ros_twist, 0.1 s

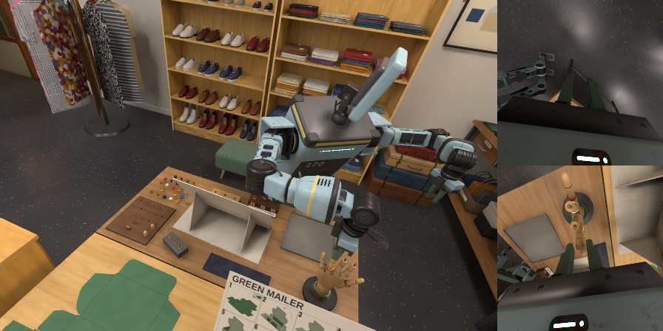R 553 -204 1047, -3 -4 -100, 76 -65 0, 23. L 386 392 1030, 1 -1 -100, 100 -3 1, 23. Base. Camera 893 -653 1703, -75 26 -60, 26 96 10

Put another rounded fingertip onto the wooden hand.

right_twist: {linear: {x: 0.011, y: -0.012, z: 0.145}, angular: {x: 0.00, y: 0.01, z: -0.09}}
right_gripper: {position: 0.023}
left_twist: {linear: {x: 0.000, y: 0.000, z: 0.000}, angular: {x: 0.00, y: 0.00, z: 0.00}}
left_gripper: {position: 0.023}
cmd_vel: {linear: {x: 0.000, y: 0.000}, angular: {z: 0.00}}
